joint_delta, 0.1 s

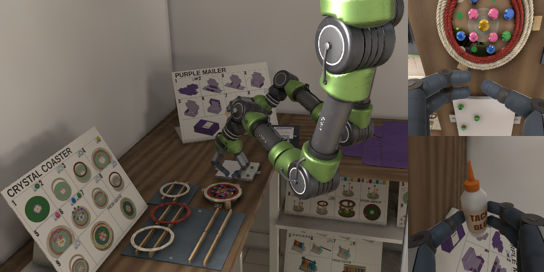R joints 37 2 108 31 -88 -57, 579 -382 932, 90 38 -21, 18 12 98, 26, tips 0 -22 145, 12 21 146, -12 21 146. L joints -42 12 96 -23 -79 -142, 476 -86 825, -6 1 -100, 100 -4 -6, 12, tips 0 15 130, 12 -14 130, -12 -14 130. Torso joints 598. Base. Camera -30 1235 1546, 38 -84 -38, -92 -39 -5

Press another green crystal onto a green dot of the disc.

R500500500500500500485t500508498i500494498m500494499 L434528464452492574499t500500499i500500500m500500500 B500500500
